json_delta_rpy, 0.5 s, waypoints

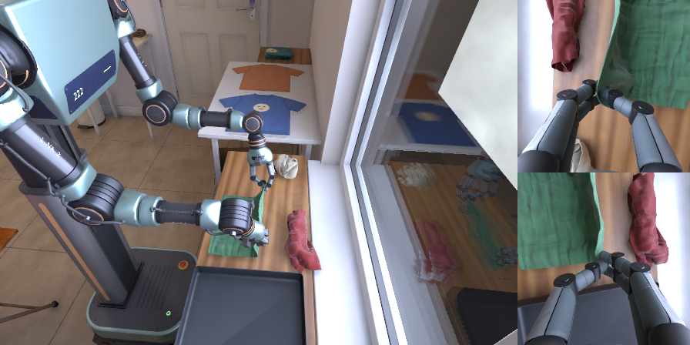R 532 -111 104, 21 38 -90, 98 -6 20, 0, tips 0 -1 143, 12 1 146, -12 3 147. L 539 127 104, 21 -35 -91, -98 -2 -21, 0, tips 0 3 145, 12 -3 148, -12 -3 146. Base. Camera 569 -644 846, -5 75 -66, 100 8 1

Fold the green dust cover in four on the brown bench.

{"right": {"position": {"x": -50.5, "y": 3.9, "z": -0.4}, "rotation": {"roll": 1.7, "pitch": -6.5, "yaw": -2.1}, "thumb": {"thumb_x": 0.0, "thumb_y": 25.2, "thumb_z": -17.4}, "index": {"index_x": 0.0, "index_y": -23.1, "index_z": -14.3}, "middle": {"middle_x": 0.0, "middle_y": -25.1, "middle_z": -15.1}}, "left": {"position": {"x": -44.8, "y": 5.1, "z": -0.7}, "rotation": {"roll": 1.0, "pitch": -7.2, "yaw": 0.5}, "thumb": {"thumb_x": 0.0, "thumb_y": -25.2, "thumb_z": -16.0}, "index": {"index_x": 0.0, "index_y": 22.1, "index_z": -12.9}, "middle": {"middle_x": 0.0, "middle_y": 21.5, "middle_z": -11.6}}}
